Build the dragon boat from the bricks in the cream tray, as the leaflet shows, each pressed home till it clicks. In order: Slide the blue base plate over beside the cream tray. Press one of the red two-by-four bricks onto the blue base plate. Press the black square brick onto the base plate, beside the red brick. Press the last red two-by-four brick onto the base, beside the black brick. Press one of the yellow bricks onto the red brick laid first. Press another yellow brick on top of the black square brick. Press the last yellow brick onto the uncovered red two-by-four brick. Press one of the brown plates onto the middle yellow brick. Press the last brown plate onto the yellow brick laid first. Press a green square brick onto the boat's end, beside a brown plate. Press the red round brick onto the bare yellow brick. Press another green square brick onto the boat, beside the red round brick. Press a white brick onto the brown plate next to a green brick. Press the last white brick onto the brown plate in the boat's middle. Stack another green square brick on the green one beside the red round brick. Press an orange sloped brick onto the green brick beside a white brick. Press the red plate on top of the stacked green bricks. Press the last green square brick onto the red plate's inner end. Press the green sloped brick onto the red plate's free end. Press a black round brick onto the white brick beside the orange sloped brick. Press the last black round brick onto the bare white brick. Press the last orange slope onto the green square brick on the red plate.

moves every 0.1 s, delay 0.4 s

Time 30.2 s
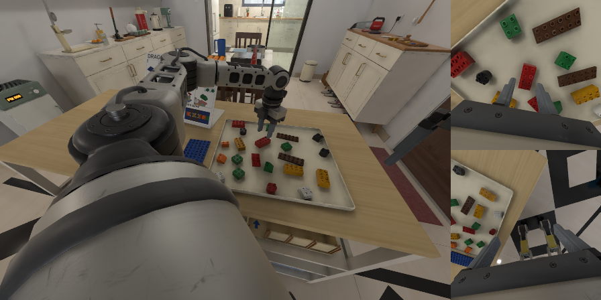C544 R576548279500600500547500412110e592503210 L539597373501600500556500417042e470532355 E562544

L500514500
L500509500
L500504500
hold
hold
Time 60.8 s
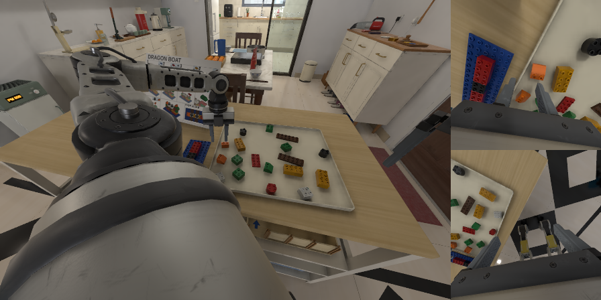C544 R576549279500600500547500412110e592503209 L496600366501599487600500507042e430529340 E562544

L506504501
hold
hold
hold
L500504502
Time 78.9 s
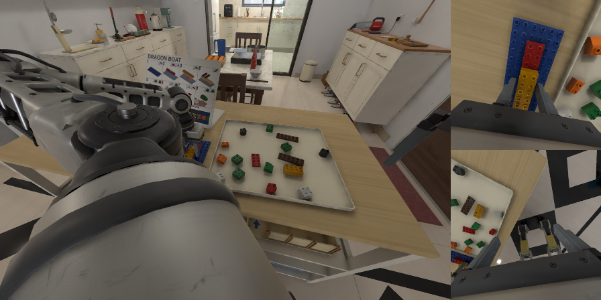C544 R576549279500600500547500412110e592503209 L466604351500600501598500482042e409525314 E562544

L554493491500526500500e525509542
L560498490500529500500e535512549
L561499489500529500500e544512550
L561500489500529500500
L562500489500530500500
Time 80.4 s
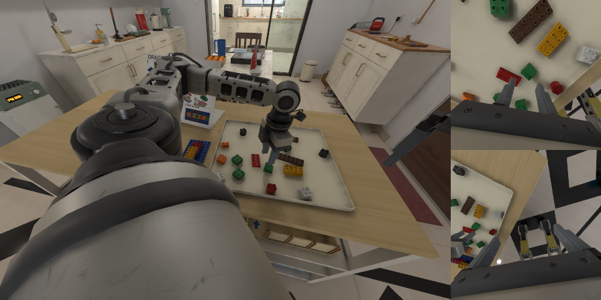C544 R576549279500600500547500412110e592504209 L539596338500600500516500401042e469535354 E562544

L507511499500505499500
L501504500
hold
hold
L500500501500500500500
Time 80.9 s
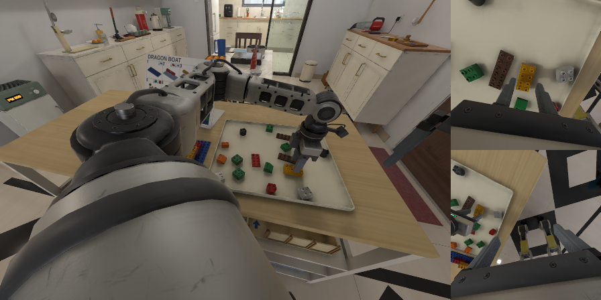C544 R576549279500600500547500412110e592503209 L560601334499600500477499403042e491538353 E562544

hold
L500500500
hold
L500502500
L499505501500501500500
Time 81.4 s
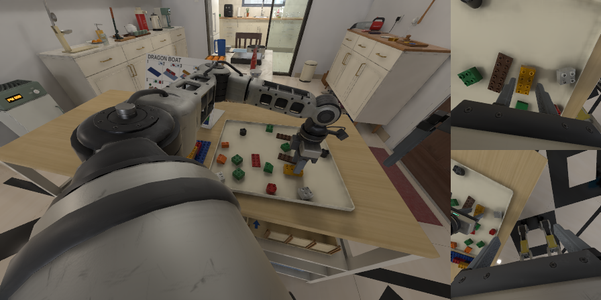C544 R576549279500600500547500412110e592503209 L560602334500600500476500403042e491538353 E562544

L499509502
L499512502
L499513500
L500510500
L500506500501500500500
L500503500
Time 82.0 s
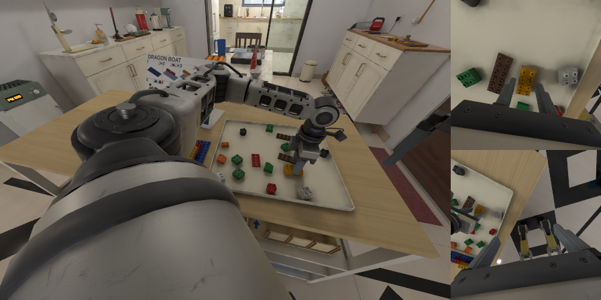C544 R576549279500600500547500412110e592503209 L560604335500600500476500403042e491539353 E562544

hold
hold
hold
L500499500500500500460
L500500500500500500460
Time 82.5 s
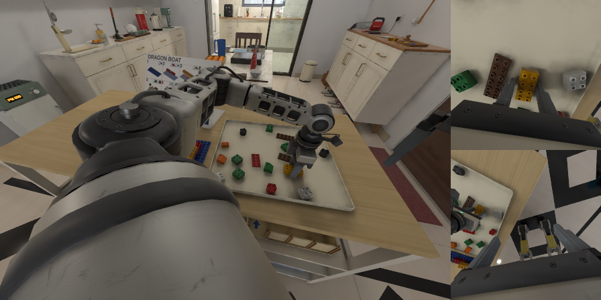C544 R576549279500600500547500412110e592503209 L560609335500600501475501403042e491540352 E562544

L500500500500500500466
hold
L500493500500499500500
L500478500500498500500
L490467504500492500500
L471467511500482500500
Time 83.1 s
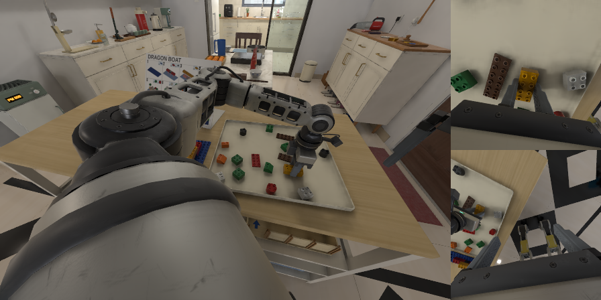C544 R576549279500600500547500412110e592503209 L560609335500600501475501403031e491541352 E562544

L453475518499474500500
L444486521499470500500
L440495521499470501500
L439499521500470501500
L439500522500470501500
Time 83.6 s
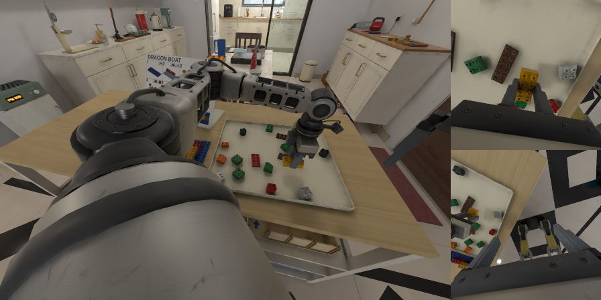C544 R576549279500600500547500412110e592504210 L554598337500600501489501401031e484536354 E562544

L439500522500470501500
L439500522500470500500
L439500522500470500500e447492471
L439501522499470500500e452495467
L440501522499470500500
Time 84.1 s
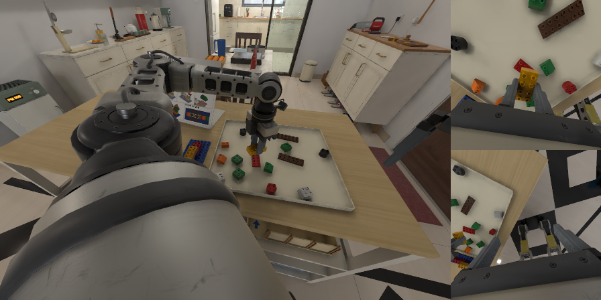C544 R576549279500600500547500412110e592504209 L523594348500600500543500410031e451532351 E562544

L441501521500471501500
L444501520500472501500
L453505517500476500500
L467513512500483501500e489499486
L483516506500490501500e496502495
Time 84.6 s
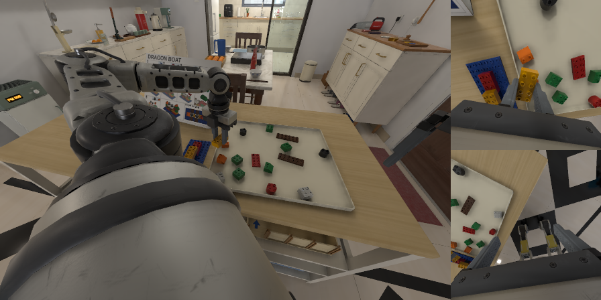C544 R576549279500600500547500412110e592504209 L491594360501600499584499446031e424528334 E562544

L494512503501495500500
L499507501
L500504500500500500500
L500504500
L500503500
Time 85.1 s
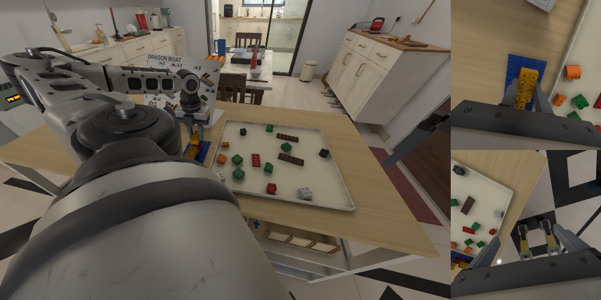C544 R576549279500600500547500412110e592503209 L470598367500600499598500481031e415527324 E562544

L500502500
L500502500
hold
hold
hold
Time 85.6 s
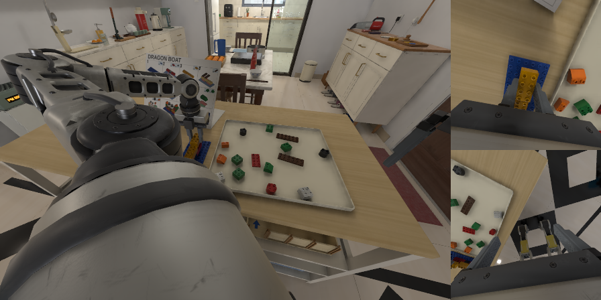C544 R576549279500600500547500412110e592503209 L469601367500600500598500482031e415527324 E562544

L501500499
L500501497
L499502496
L499503497
L500504499
L500505500
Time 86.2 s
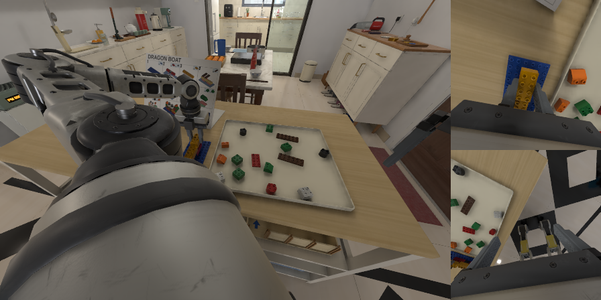C544 R576549279500600500547500412110e592503209 L470602367500600500598500482031e415527324 E562544

L500506500
L500508500
L500510500
L500511500
L500513500
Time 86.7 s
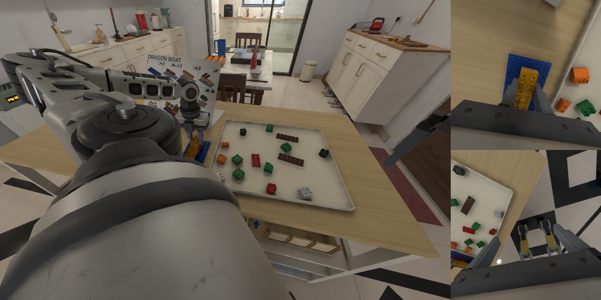C544 R576549279500600500547500412110e592504210 L469603366500600500598500482031e415527324 E562544

L500515500
L500501501
hold
L500501500
hold
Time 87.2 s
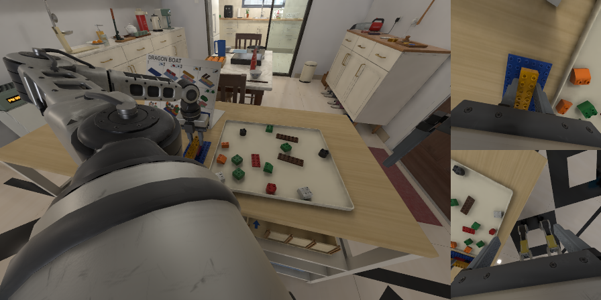C544 R576549279500600500547500412110e592504210 L469604367500600501598500482031e415527325 E562544

hold
hold
L500501499500500500540
L500501499500501500540
L500501499500501500540
L500499500500500500537
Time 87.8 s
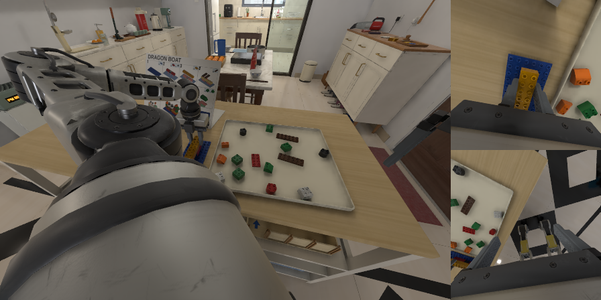C544 R576549279500600500547500412110e592503209 L469604366500600500598500482031e415526325 E562544

hold
hold
L501498500
L504486501
L511475502500501500500
